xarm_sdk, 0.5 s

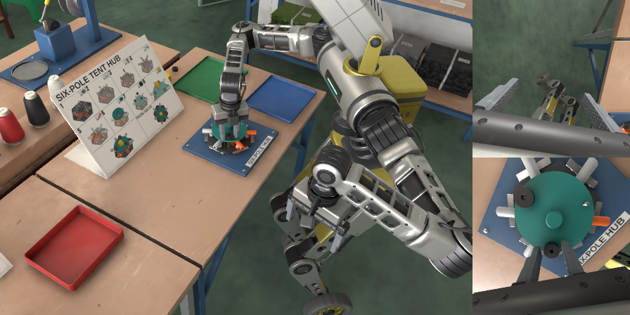R 368 -136 73, 0 0 -100, -99 -14 0, 35. L 271 377 240, 0 0 -100, 60 -80 0, 110. Base. Camera 558 859 997, -15 -68 -71, -98 18 4
right.set_servo_cartesian([367.9, -135.9, 73.0, 179.9, 0.0, -82.2])
right.set_gripper_position(269)
left.set_servo_cartesian([271.0, 377.2, 240.1, 180.0, 0.1, 37.0])
left.set_gripper_position(850)
base.move(0.0, 0.0, 0.0)

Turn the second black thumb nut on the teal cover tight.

right.set_servo_cartesian([367.9, -136.1, 72.7, 179.9, -0.1, -27.0])
right.set_gripper_position(262)
left.set_servo_cartesian([270.8, 377.3, 240.2, 180.0, 0.1, 37.1])
